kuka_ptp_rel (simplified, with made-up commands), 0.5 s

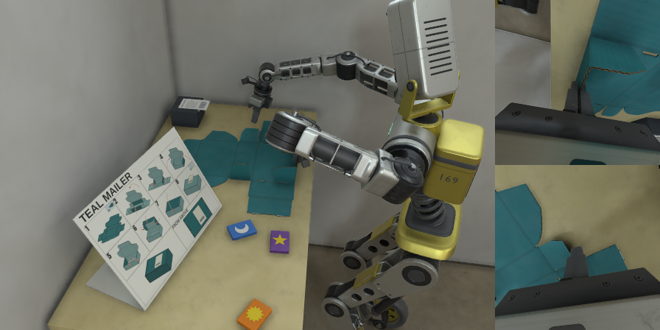R joints 94 23 -110 48 -76 67 -158, 639 -215 49, 20 7 -98, 3 -100 -6, 0. L joints 114 18 -122 114 -92 37 25, 390 -33 61, 18 -39 -90, 94 33 5, 2. Torso joints 381. Base. Camera 23 1106 960, 35 -71 -62, -90 -44 0

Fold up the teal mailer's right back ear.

R: PTP_REL {A1 -2.49, A2 -1.26, A3 -0.30, A4 -1.61, A5 -0.65, A6 -1.81, A7 0.48}
L: GRIP(2.6)
